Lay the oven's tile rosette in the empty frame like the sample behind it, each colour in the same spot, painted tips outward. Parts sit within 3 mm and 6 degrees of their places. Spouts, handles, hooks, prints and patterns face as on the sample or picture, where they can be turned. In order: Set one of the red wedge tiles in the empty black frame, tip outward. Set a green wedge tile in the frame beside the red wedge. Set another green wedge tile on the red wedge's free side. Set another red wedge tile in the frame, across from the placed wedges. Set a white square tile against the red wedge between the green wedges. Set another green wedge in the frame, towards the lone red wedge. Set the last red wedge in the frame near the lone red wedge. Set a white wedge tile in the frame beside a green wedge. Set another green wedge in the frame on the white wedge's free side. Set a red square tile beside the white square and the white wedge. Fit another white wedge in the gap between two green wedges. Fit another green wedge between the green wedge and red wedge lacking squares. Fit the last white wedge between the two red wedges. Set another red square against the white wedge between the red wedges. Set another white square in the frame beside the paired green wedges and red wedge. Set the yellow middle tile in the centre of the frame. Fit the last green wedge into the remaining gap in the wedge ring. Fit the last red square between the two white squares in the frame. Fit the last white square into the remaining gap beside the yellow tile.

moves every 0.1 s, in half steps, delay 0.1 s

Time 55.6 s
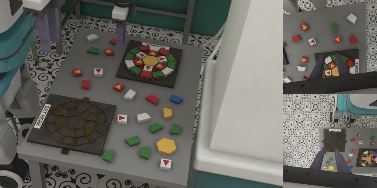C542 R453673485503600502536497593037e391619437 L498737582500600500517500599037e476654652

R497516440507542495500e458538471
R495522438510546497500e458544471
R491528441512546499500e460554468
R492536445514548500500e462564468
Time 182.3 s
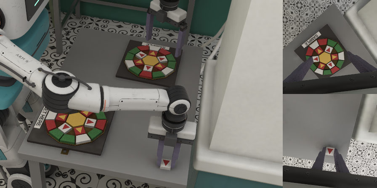C542 R538758462500600500599500486030e464681453 L537737583500600500577500436128e493661643

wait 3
R500498500
R500482500
R498466502500502500500
R483454510500518500500
R462454523500538500500
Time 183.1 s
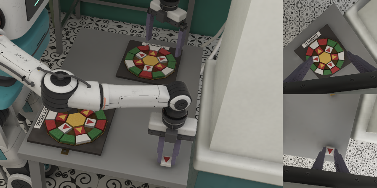C542 R537751463500600500598500481030e463678450 L537737583500600500577500436128e493661643

R440468537500560500500
R421486549500576502500
R412498557502586502500
R406502559502592502500
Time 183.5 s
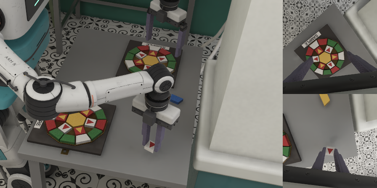C542 R524747471501600499580499441030e456677442 L537737583500600500577500436128e493661643

R404502560502596502500
R405500562502596502500
R405500562502596502500e473500479
R405502562502596502500
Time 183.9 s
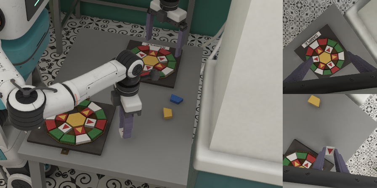C542 R501747486501600499514499401030e446678434 L537737583500600500577500436128e493661643

R405502562502596502500
R405502562502594504500
R406502559502594502500
R410506557502592502500
